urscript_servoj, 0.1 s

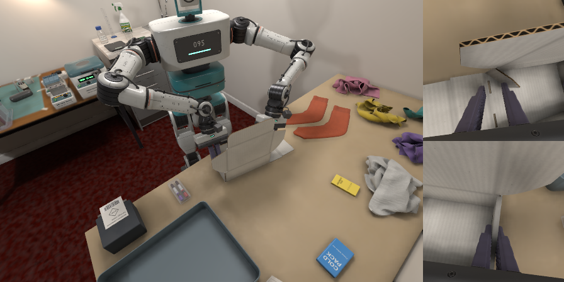R joints 93 24 -118 108 56 -63 95, 497 -83 29, 43 2 -90, 4 -100 0, 9. L joints 70 47 -87 105 67 -56 64, 509 126 32, 30 -32 -90, -1 -94 34, 32. Torso joints 366. Base. Camera 945 -246 676, -67 21 -71, 38 92 -8
servoj([1.6295, 0.4213, -2.0636, 1.8819, 0.9737, -1.0981, 1.6636]) # right
rq_move(238) # right
servoj([1.2157, 0.8137, -1.5251, 1.8270, 1.1745, -0.9843, 1.1128]) # left
rq_move(191) # left
set_torso([0.366])
set_base([0.000, 0.000, 0.0000])

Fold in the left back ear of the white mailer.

servoj([1.6200, 0.4185, -2.0683, 1.8711, 0.9739, -1.0901, 1.6606]) # right
rq_move(255) # right
servoj([1.2255, 0.7543, -1.5281, 1.7893, 1.1359, -1.0058, 1.1386]) # left
set_base([0.000, 0.000, 0.0003])
